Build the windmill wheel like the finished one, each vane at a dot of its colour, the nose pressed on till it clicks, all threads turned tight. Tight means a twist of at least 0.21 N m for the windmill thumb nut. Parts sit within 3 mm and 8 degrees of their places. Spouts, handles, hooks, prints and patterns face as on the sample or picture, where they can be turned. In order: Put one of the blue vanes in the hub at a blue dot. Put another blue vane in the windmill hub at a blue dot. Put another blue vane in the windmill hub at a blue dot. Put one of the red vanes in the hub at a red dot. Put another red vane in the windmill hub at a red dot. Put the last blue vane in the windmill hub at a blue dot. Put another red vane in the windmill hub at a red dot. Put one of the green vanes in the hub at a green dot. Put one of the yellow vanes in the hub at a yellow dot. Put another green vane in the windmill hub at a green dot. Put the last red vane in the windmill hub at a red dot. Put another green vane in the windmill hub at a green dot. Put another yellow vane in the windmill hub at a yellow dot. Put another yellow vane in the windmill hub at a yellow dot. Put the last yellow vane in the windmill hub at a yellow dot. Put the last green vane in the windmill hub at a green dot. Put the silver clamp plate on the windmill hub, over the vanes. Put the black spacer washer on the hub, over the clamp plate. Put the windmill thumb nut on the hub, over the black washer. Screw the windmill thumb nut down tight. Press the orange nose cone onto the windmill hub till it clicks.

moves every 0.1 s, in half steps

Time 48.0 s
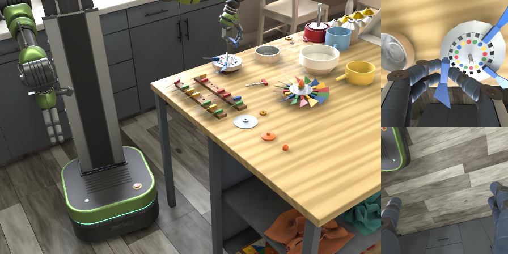C534 R381691537500600500536500407126t500425646i512574647m488574647e352604593 L539716745520598504405521478007t500513645i512488646m488488646e463640721

L466504553504574513500
L465516547502566513500
L471540538500552512500
L481566525500536510500
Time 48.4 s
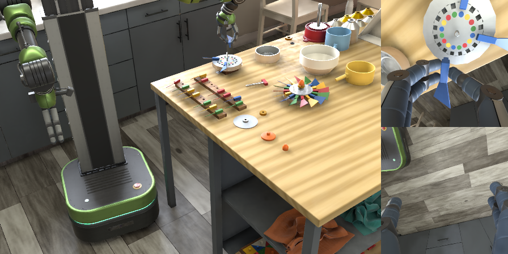C534 R381691537500600500536500407126t500425646i512574647m488574647e352604593 L533721753513599498402514515007t500513645i512488646m488488646e464639723

L490574512501520506500
L495562505
L498538502
hold
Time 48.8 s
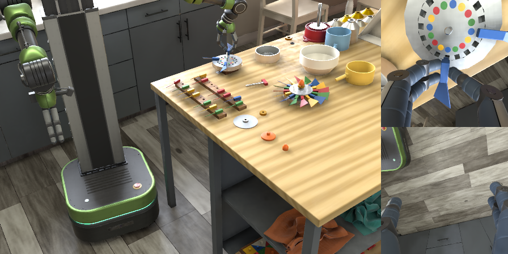C534 R381691537500600500536500407126t500425646i512574647m488574647e352604593 L533731754511599498403511521007t500513645i512488646m488488646e470635725

hold
hold
hold
hold
L498500502
